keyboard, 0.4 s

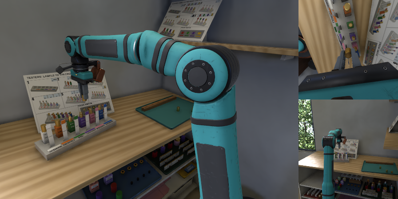R -296 286 694, 1 100 0, -78 0 62, 19. Camera 488, 2 38 92, 100 -5 0

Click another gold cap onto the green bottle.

> a42 f43 s25 q1 x19
